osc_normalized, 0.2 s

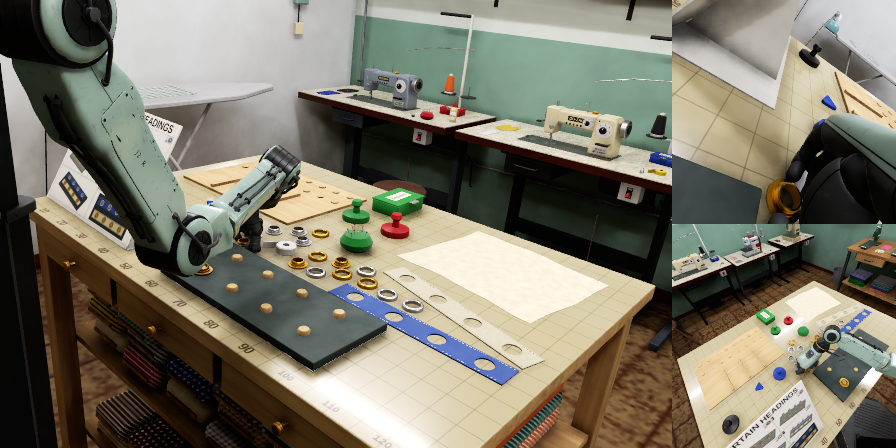R 91 607 -2, 0 0 -100, -71 71 0, 22, tips 22 28 129, 22 85 130, 8 52 89, -13 48 80. Base. Camera 540 -622 595, -18 91 -37, 97 22 7

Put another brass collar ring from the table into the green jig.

[-0.004, 0.000, -0.002, 0.000, 0.000, 0.000, 0.65, 0.000, 0.002, -0.006, 0.000, 0.000, 0.000, 0.000, 0.000, -0.010, 0.000, -0.001, -0.008, 0.000, 0.000, 0.000]
